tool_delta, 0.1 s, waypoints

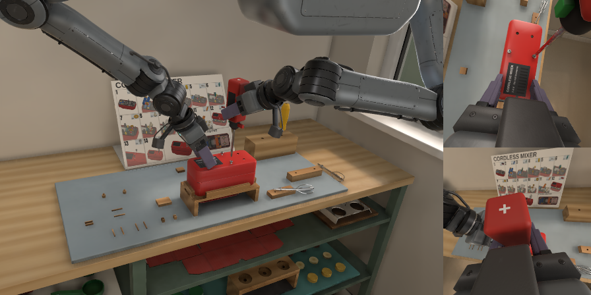R 59 344 918, -55 57 61, 74 0 67, 46. L -11 478 906, 44 87 23, 46 0 -89, 60. Base. Camera 642, 3 44 90, 100 -7 0

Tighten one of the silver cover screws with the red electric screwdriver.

R494501504500500500490 L499500502499500501500 B500500500
